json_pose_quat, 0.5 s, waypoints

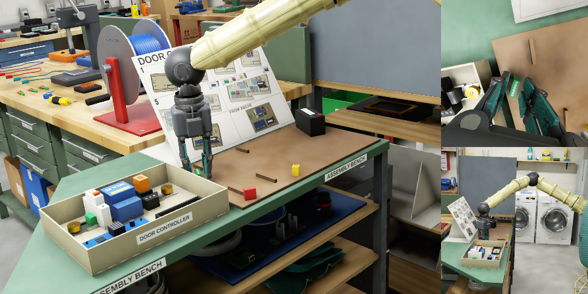R 855 -71 39, 0 0 -100, -50 -86 0, 29. Camera -14 570 487, 72 -59 -35, -66 -75 -10
{"arm": {"position": [0.855, -0.071, 0.039], "rotation": [0.000, -0.966, 0.260, 0.000], "gripper": 0.029}}

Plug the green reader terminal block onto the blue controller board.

{"arm": {"position": [0.854, -0.070, 0.039], "rotation": [0.001, -0.966, 0.260, 0.000], "gripper": 0.000}}
